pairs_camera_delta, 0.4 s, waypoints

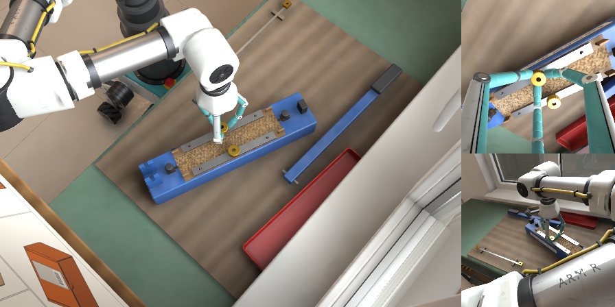R -20 -59 1138, 4 36 93, 83 50 -24, 20, tips 0 -16 198, 15 9 199, -15 7 199. Base. Camera 1136, -5 -36 -93

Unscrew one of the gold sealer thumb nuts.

position x=+1 y=-1 z=-1 rotation rx=-2.6 ry=-23.2 rz=-59.9 grip=-15 thumb thumb_x=+0 thumb_y=+18 thumb_z=-7 index index_x=-23 index_y=-17 index_z=-11 middle middle_x=+25 middle_y=-8 middle_z=-10 | base forward=+0 left=+0 turn_left=+0.0
